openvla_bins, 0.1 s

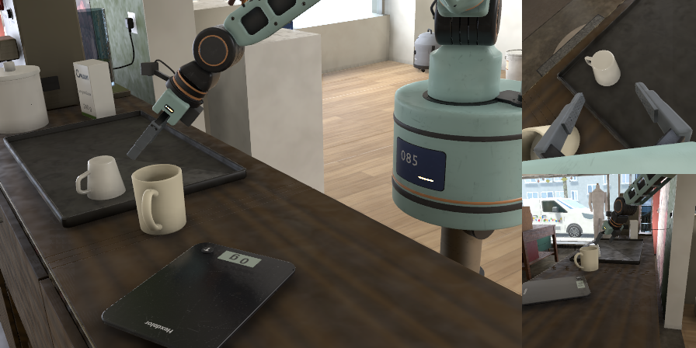R -216 -55 1086, -63 68 37, 14 -37 92, 80. Camera 437, -6 -93 -37

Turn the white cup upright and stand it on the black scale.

117 134 131 128 131 129 255
